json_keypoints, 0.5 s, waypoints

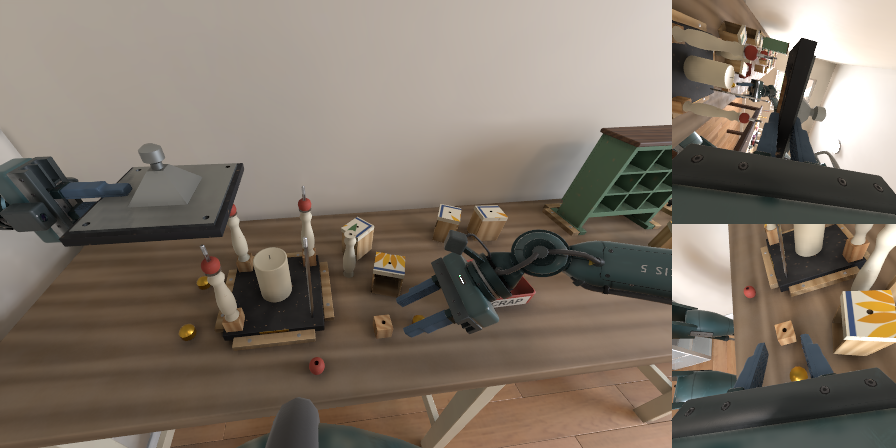R 354 -163 54, 7 74 -67, 100 -8 1, 46. L 463 246 249, -1 -100 -1, 0 -1 100, 16. Base. Head -7 39. Camera 115 -10 457, 77 -9 -63, -12 -99 0
{"right": {"points": [346.1, -252.2, 134.2, 321.8, -160.4, 53.8, 387.1, -165.8, 54.6]}, "left": {"points": [464.5, 365.5, 249.7, 463.5, 245.4, 266.6, 463.4, 245.7, 230.8]}, "base": [0.0, 0.0, 0.000], "head": [-0.122, 0.680]}

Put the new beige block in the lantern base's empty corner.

{"right": {"points": [348.1, -228.6, 111.8, 325.2, -136.9, 31.5, 387.5, -142.1, 32.2]}, "left": {"points": [464.4, 365.4, 249.9, 463.4, 245.4, 265.5, 463.3, 245.4, 233.9]}, "base": [0.0, -0.1, 0.000], "head": [-0.120, 0.680]}
